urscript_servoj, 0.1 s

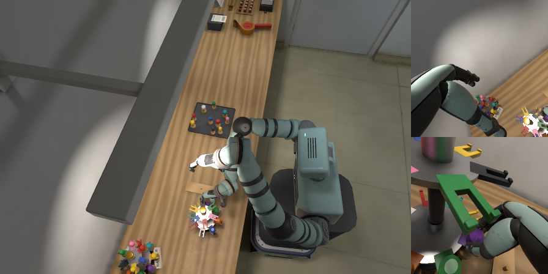R joints 116 22 -111 96 74 -61 157, 516 92 107, 4 38 -92, 97 -24 -5, 20, tips 12 23 104, 18 54 105, 4 57 106. L joints 151 45 -83 49 149 -131 85, 486 113 641, 0 0 -100, -100 0 0, 81, tips 13 10 103, 18 -89 104, 3 -90 105. Torso joints 223. Base. Camera 405 470 1498, 11 -49 -87, -99 -11 -6
servoj([2.0299, 0.3884, -1.9336, 1.6759, 1.2867, -1.0612, 2.7464]) # right
rq_move(191) # right
set_thumb([0.012, 0.023, 0.104]) # right
set_index([0.018, 0.054, 0.105]) # right
set_middle([0.004, 0.057, 0.106]) # right
servoj([2.6342, 0.7928, -1.4403, 0.8517, 2.6018, -2.2846, 1.4776]) # left
rq_move(0) # left
set_thumb([0.013, 0.010, 0.103]) # left
set_index([0.018, -0.089, 0.104]) # left
set_middle([0.003, -0.090, 0.105]) # left
set_torso([0.223])
set_base([0.000, 0.000, 0.0000])

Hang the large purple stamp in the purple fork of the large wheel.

servoj([2.0320, 0.3785, -1.9358, 1.6778, 1.2967, -1.0815, 2.7769]) # right
rq_move(237) # right
set_thumb([0.014, 0.033, 0.101]) # right
set_index([0.017, 0.047, 0.103]) # right
set_middle([0.004, 0.053, 0.105]) # right
